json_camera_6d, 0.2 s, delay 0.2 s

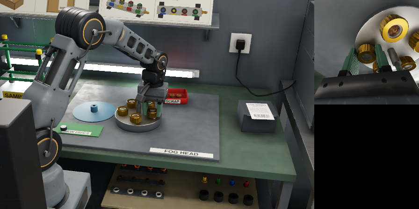R -16 22 1310, -3 89 46, -98 -12 18, 37. Base. Camera 698, 3 -88 -47
{"arm": {"position": [-0.016, 0.022, 1.310], "rotation": [-0.219, 0.447, -0.867, -0.975, -0.123, 0.183], "gripper": 0.037}, "base": [0.000, 0.000, 0.000]}

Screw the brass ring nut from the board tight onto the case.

{"arm": {"position": [-0.016, 0.023, 1.312], "rotation": [-0.909, 0.180, -0.376, -0.417, -0.432, 0.800], "gripper": 0.026}, "base": [0.000, 0.000, 0.000]}
